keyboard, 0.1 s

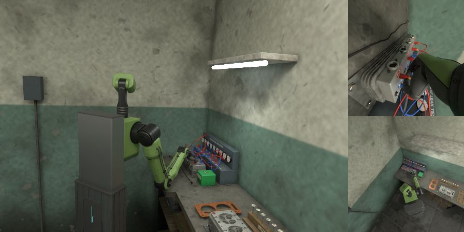R 204 616 1660, 80 55 24, -28 -1 96, 0, tips 16 37 105, 18 58 107, 7 46 62, -10 43 55. Base. Camera 1513, 1 16 99, 100 -5 0

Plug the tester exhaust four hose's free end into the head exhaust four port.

> x1 index 0 -1 -1
